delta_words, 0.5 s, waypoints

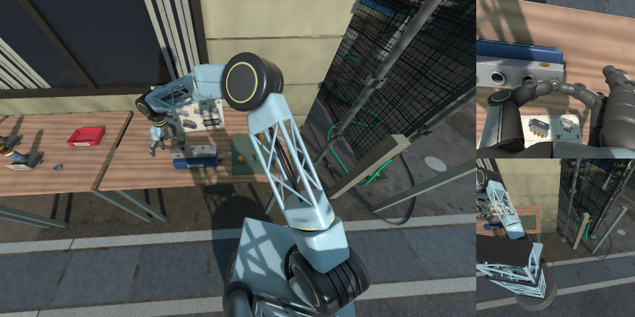R -355 669 537, -3 100 -2, -99 -4 -12, 9, tips 0 -18 158, 30 95 176, 0 14 160, -30 95 176. Base. Camera 1626, 0 82 57, 100 0 0

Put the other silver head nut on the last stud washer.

R right 1 away 1 cw 54 close 9t500504498i500500500m500492495r500500500 B500500500
